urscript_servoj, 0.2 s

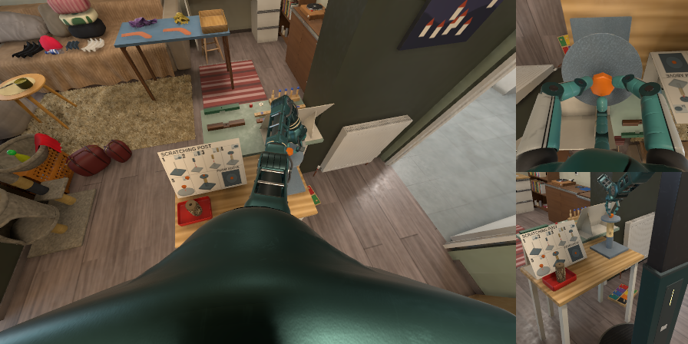R joints 12 50 49 -40 -102 -88, 590 -178 311, 2 1 -100, 36 93 2, 34, tips 0 -25 153, 23 13 153, -22 12 153. Torso joints 833. Base. Camera 92 -3 971, 50 -2 -87, -4 -100 0
servoj([0.2096, 0.8693, 0.8619, -0.6945, -1.7886, -1.5422])
rq_move(196)
set_thumb([0.000, -0.025, 0.153])
set_index([0.023, 0.013, 0.153])
set_middle([-0.022, 0.012, 0.153])
set_torso([0.833])
set_base([0.000, 0.000, 0.0000])

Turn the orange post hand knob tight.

servoj([0.2111, 0.9338, 0.7391, -0.6838, -1.8564, -1.3861])
rq_move(220)
set_thumb([0.000, -0.023, 0.152])
set_index([0.020, 0.011, 0.153])
set_middle([-0.020, 0.011, 0.152])
set_base([0.000, 0.000, 0.0004])
